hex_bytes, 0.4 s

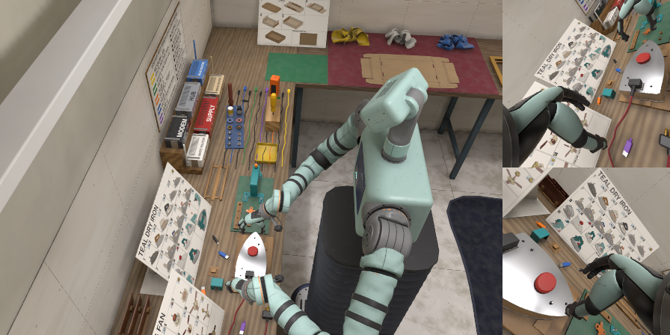R -14 1349 912, 0 100 0, -99 0 11, 58, tips 13 4 105, 20 74 105, 6 74 105. L -49 1294 632, 0 100 0, 80 0 -60, 60, tips 12 -3 104, 20 -76 105, 6 -76 105. Base. Camera 1487, -1 74 67, 100 1 0

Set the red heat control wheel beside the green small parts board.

9D87D28D18008008004808008008008008008008008008007FA802802800800800405800800800800800800800800800800800800
